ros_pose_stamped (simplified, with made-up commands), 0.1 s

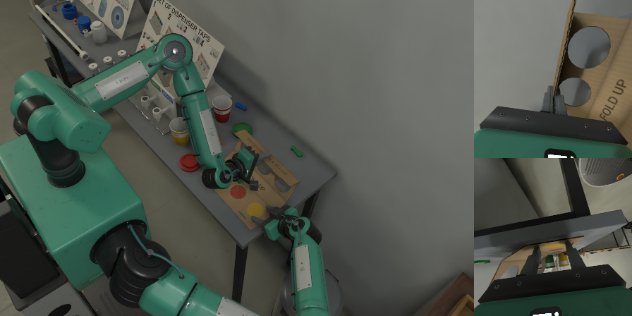R 505 -176 18, -1 80 -60, -100 -1 0, 51. L 616 -55 107, 96 2 -28, -28 0 -96, 2. Base. Camera -11 -630 1189, 40 46 -79, 78 -62 4
right_pose: {position: {x: 0.5051, y: -0.1764, z: 0.0177}, orientation: {x: -0.637, y: 0.626, z: 0.319, w: 0.317}}
right_gripper: {position: 0.0510}
left_pose: {position: {x: 0.6156, y: -0.0549, z: 0.1075}, orientation: {x: -0.570, y: 0.560, z: -0.421, w: 0.429}}
left_gripper: {position: 0.0024}
base: {forward: 0.0000, left: 0.0000, turn_left: 0.000}

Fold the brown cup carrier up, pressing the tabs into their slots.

right_pose: {position: {x: 0.5039, y: -0.1766, z: 0.0080}, orientation: {x: -0.640, y: 0.629, z: 0.313, w: 0.311}}
left_pose: {position: {x: 0.6036, y: -0.0556, z: 0.1182}, orientation: {x: -0.591, y: 0.580, z: -0.393, w: 0.401}}
left_gripper: {position: 0.0125}
